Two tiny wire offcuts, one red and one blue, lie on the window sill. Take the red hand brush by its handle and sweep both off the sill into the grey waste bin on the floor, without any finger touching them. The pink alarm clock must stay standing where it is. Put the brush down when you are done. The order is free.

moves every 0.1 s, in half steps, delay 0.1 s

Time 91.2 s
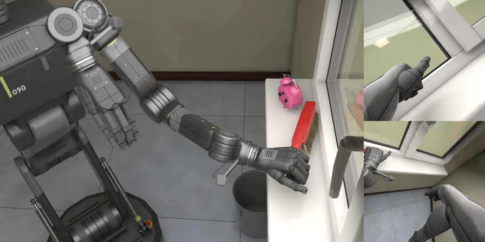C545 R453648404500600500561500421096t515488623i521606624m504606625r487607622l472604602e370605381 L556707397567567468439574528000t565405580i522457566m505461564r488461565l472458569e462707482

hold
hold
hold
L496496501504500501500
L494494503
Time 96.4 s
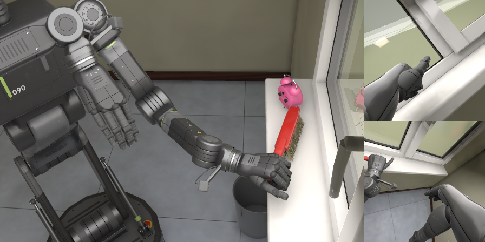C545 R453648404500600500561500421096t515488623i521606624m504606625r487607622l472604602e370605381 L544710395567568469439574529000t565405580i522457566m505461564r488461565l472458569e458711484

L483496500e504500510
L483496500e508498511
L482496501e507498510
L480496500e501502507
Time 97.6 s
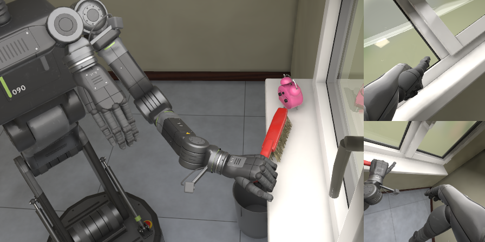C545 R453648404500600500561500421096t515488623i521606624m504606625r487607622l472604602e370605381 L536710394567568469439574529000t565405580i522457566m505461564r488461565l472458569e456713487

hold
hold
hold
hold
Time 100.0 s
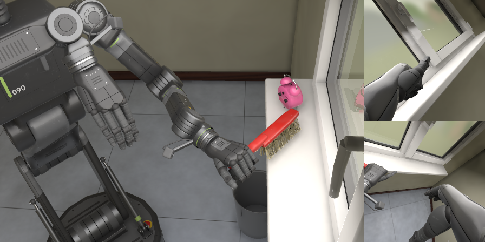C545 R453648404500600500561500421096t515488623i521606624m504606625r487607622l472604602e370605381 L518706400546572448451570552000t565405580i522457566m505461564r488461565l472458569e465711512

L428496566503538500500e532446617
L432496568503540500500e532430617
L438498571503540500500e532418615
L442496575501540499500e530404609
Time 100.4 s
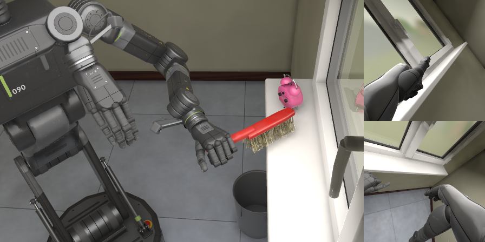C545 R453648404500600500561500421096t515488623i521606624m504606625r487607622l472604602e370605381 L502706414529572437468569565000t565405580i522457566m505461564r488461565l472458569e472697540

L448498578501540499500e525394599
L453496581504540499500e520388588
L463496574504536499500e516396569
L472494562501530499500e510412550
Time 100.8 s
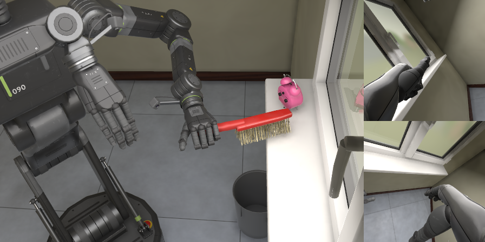C545 R453648404500600500561500421096t515488623i521606624m504606625r487607622l472604602e369605381 L493707428513573433484569571000t565405580i522457566m505461564r488461565l472458569e475683554

L484494535501518499500e507444527
Le504470513
L492500508e503484506
L497498503501502499500e501494501
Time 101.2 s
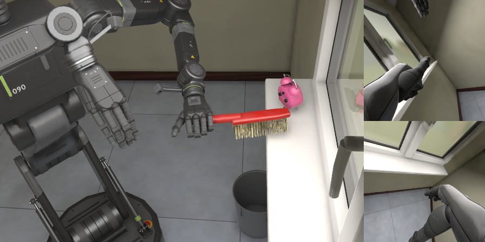C545 R453648404500600500561500421096t515488623i521606624m504606625r487607622l472604602e369605381 L489706436504573432493569572000t565405580i522457566m505461564r488461565l472458569e476672561

Le501496499
Le503494500
L497498500500500494500
hold
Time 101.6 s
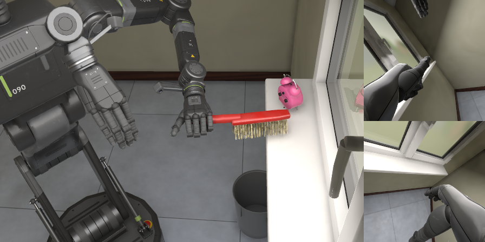C545 R453648404500600500561500421096t515488623i521606624m504606625r487607622l472604602e369605381 L489706436503573432493568573000t565405580i522457566m505461564r488461565l472458569e476671561

hold
hold
hold
hold
Le496506501
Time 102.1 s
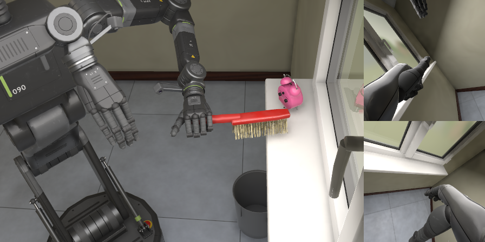C545 R453648404500600500561500421096t515488623i521606624m504606625r487607622l472604602e369605381 L489706436504573431494569572000t565405580i522457566m505461564r488461565l472458569e476671561

hold
hold
Le493510501
hold
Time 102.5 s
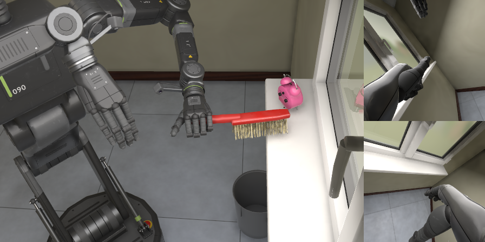C545 R453648404500600500561500421096t515488623i521606624m504606625r487607622l472604602e369605381 L489706436503573431494569572000t565405580i522457566m505461564r488461565l472458569e475673561

hold
Le490516501
hold
Le484522501
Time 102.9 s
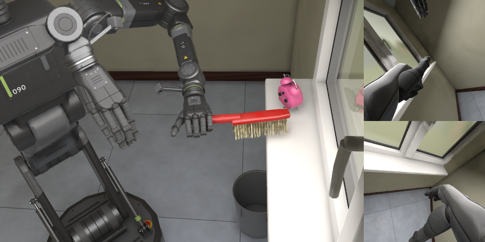C545 R453648404500600500561500421096t515488623i521606624m504606625r487607622l472604602e369605381 L489706436503573431494569572000t565405580i522457566m505461564r488461565l472458569e473676561

hold
Le477534500
Le469548497
Le459562493
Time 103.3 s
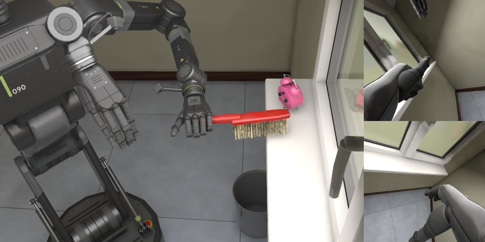C545 R453648404500600500561500421096t515488623i521606624m504606625r487607622l472604602e369605381 L489706436503573431494569572000t565405580i522457566m505461564r488461565l472458569e470680561

Le452568486
L497496500e442580476
Le435586463
Le432584452
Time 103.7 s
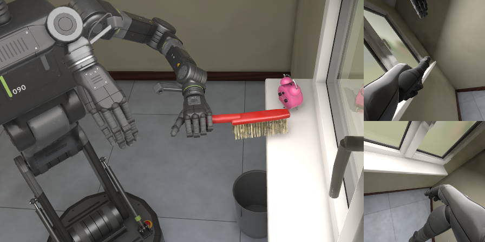C545 R453648404500600500561500421096t515488623i521606624m504606625r487607622l472604602e369605381 L489706436503573431494569572000t565405580i522457566m505461564r488461565l472458569e460695558

Le431580442
Le431574431
Le434570419
Le439558417
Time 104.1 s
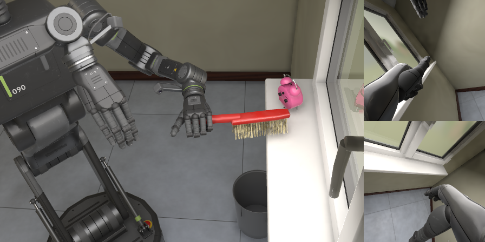C545 R453648404500600500561500421096t515488623i521606624m504606625r487607622l472604602e369605381 L489706436504572431494569572000t565405580i522457566m505461564r488461565l472458569e446711547

Le463534443
hold
hold
hold
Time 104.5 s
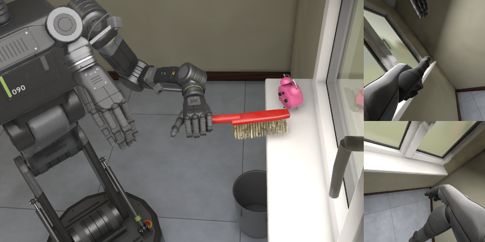C545 R453648404500600500561500421096t515488623i521606624m504606625r487607622l472604602e370605381 L489706436503573431494569572000t565405580i522457566m505461564r488461565l472458569e438719535

L500504500
L499514499
L499518499
L499516501
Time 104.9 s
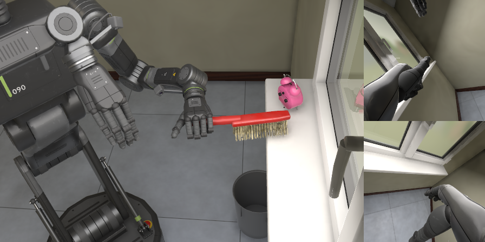C545 R453648404500600500561500421096t515488623i521606624m504606625r487607622l472604602e370605381 L489708436503573431494569572000t565405580i522457566m505461564r488461565l472458569e437719535

L499510501
hold
hold
hold
L496496507
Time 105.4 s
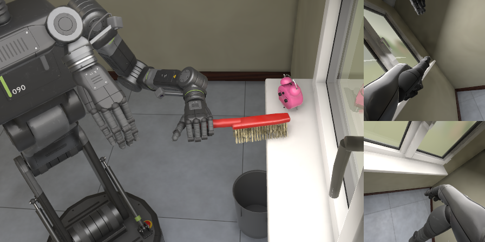C545 R453648404500600500561500421096t515488623i521606624m504606625r487607622l472604602e370605381 L489711436504573431494569572000t565405580i522457566m505461564r488461565l472458569e436720535

L493496516
L492498520
L493498521
L493496521
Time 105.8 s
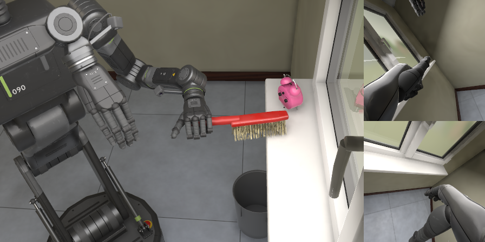C545 R453648404500600500561500421096t515488623i521606624m504606625r487607622l472604602e370605381 L489711439504573431494569572000t565405580i522457566m505461564r488461565l472458569e435719537

L494496523501496499500
L491496537501494499500
L489498559500490497500
L483496599500486497500
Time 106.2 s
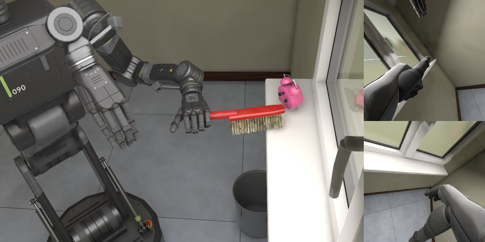C545 R453648404500600500561500421096t515488623i521606624m504606625r487607622l472604602e370605381 L488710445505573432492569572000t565405580i522457566m505461564r488461565l472458569e431718541

L479496634501482499500
L472496670501482499500e376458568
L467496688501482499500e370450557
L469496673e395452542
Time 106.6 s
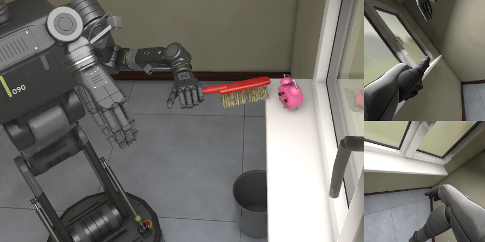C545 R453648404500600500561500421096t515488623i521606624m504606625r487607622l472604602e370605381 L484710474514572432484569571000t565405580i522457566m505461564r488461565l472458569e412713554

L474494636
L486474579
L494458537
L499464507
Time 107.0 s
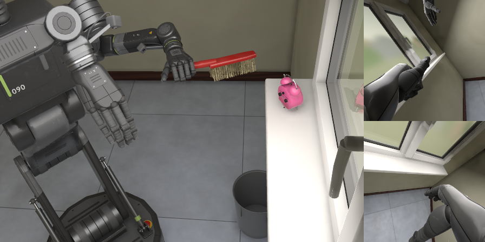C545 R452648404500600500561500421096t515488623i521606624m504606625r487607622l472604602e369605381 L479707499516572433481569570000t565405580i522457566m505461564r488461565l472459569e397704561

hold
L499496496500500497500
hold
hold
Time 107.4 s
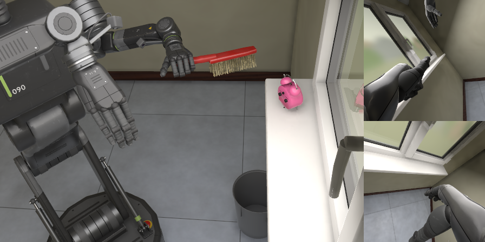C545 R452648404500600500561500421096t515488623i521606624m504606625r487607622l472604602e370605381 L479704499516572433481569570000t565405580i522457566m505461564r488461565l472459569e397703563

hold
hold
hold
L500496475503500497500
